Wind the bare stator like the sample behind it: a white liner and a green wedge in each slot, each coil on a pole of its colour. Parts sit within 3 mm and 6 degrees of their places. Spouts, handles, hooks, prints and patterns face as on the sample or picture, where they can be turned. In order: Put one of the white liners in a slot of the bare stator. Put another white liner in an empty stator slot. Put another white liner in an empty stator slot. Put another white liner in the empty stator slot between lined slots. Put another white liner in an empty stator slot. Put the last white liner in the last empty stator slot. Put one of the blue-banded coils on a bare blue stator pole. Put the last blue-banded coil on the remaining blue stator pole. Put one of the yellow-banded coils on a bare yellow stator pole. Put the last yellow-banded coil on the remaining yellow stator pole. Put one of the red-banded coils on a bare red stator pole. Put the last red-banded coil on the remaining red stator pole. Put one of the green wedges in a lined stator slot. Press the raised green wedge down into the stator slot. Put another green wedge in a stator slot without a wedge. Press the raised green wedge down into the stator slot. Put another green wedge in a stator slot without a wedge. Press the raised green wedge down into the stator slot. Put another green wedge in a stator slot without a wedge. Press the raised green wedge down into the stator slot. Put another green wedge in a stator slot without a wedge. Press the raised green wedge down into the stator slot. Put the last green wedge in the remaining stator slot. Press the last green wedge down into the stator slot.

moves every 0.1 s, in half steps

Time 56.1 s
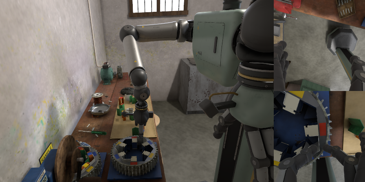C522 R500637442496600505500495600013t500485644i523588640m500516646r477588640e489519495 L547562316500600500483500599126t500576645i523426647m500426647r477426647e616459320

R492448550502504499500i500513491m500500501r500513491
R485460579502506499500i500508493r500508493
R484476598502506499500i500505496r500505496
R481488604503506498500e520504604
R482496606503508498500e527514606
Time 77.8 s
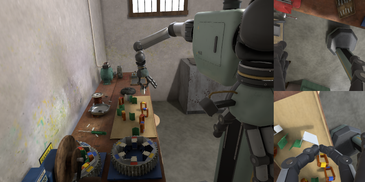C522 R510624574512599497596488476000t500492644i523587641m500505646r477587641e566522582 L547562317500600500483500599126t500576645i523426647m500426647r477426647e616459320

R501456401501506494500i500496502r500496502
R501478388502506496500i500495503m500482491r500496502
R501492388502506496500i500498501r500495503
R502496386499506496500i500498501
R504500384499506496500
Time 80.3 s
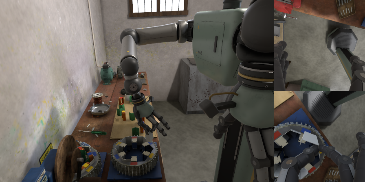C522 R511622423531595497582472451000t500492644i523581644m500504646r477580645e489525496 L547562316500600500483500599126t500576645i523426647m500426647r477426647e616459320

R501524457497502500500
R500524480498502501500
R502520496
R503510500
hold
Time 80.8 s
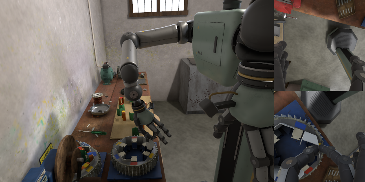C522 R511627419531595496582472450000t500492644i523580644m500504646r477580645e490529490 L547562316500600500483500599126t500576645i523426647m500426647r477426647e616459320

hold
hold
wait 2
R502498506
hold
R501498504
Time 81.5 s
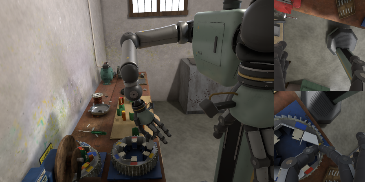C522 R511627419531595496582472450000t500492644i523580644m500504646r477580645e490529490 L547562316500600500483500599126t500576645i523426647m500426647r477426647e616459320

hold
hold
R503510500499500498500
R504520499497502500500
R504518502
R501510504
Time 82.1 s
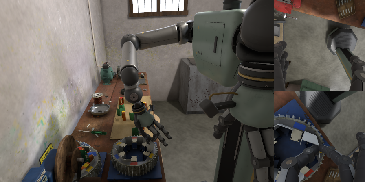C522 R512630419531595495581471450000t500492644i523580644m500504646r477580645e490531491 L547562316500600500483500599126t500576645i523426647m500426647r477426647e616459320

R498504501500500503500
R496502501500500507500
R501500502499500516500
R507500503500500524500
R512500503501500529500
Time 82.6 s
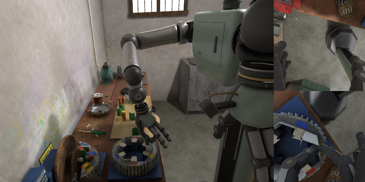C522 R511631419523597494583478450000t500492644i523580644m500505646r477580645e490531490 L547562316500600500483500599126t500576645i523426647m500426647r477426647e616459320

R514502502500500527500
R511508502500500517500
R506510501
R502508503
hold
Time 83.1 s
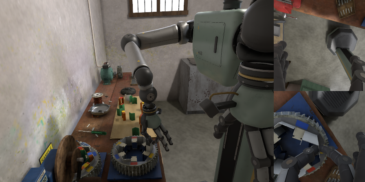C522 R513633419507600495586491450000t500492644i523580644m500505646r477580645e490531488 L547562316500600500483500599126t500576645i523426647m500426647r477426647e616459320

R501500502
hold
R501500502498500501500
R502508503498498504500
R502518503498496504500
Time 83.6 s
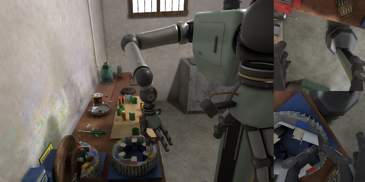C522 R513633419507600494586491450000t500492644i523580644m500505646r477580645e490531488 L547562316500600500483500599126t500576645i523426647m500426647r477426647e616459320

R502526503
R501530504
R501530504
R501526502
R501518502
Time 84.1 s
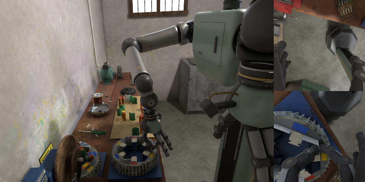C522 R513641419506600494587492451000t500492644i523580644m500505646r477580645e491536487 L547562316500600500483500599126t500576645i523426647m500426647r477426647e616459320

R501510502
hold
R501504504
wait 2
R502502503t500506497m500491496
R501498502t500501500m500499500e499494496
